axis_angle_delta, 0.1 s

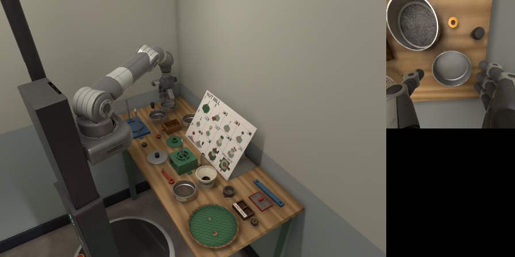R 680 403 872, 0 -1 -100, 31 95 -1, 125, tips 0 -75 176, 30 73 178, 0 73 178, -30 73 178. Camera -253 -948 1863, 52 61 -60, 76 -65 -1

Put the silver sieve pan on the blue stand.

position: 0.1 0.2 0.0; rotation: 0.92 -0.40 -0.04 0.4; thumb: 0.0 0.0 0.0; index: 0.0 0.0 0.0; middle: 0.0 0.0 0.0; ring: 0.0 0.0 0.0
